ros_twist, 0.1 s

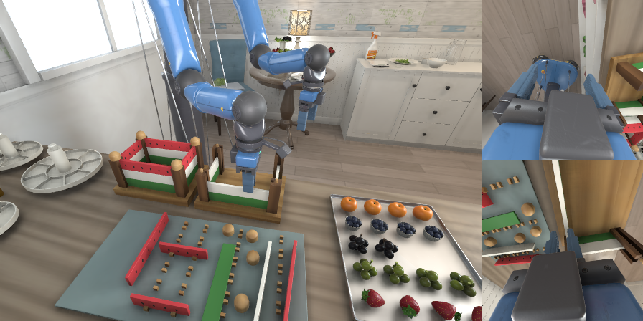R 514 -388 118, 1 1 -100, -35 94 0, 20. L 532 -14 164, 0 0 -100, 0 -100 0, 94. Base. Camera 767 -806 539, -46 68 -57, 83 55 -1

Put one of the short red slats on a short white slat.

right_twist: {linear: {x: -0.053, y: -0.189, z: 0.006}, angular: {x: 0.00, y: -0.01, z: 0.03}}
right_gripper: {position: 0.024}
left_twist: {linear: {x: 0.000, y: 0.000, z: 0.000}, angular: {x: 0.00, y: 0.00, z: 0.00}}
left_gripper: {position: 0.094}
cmd_vel: {linear: {x: 0.000, y: 0.000}, angular: {z: 0.00}}
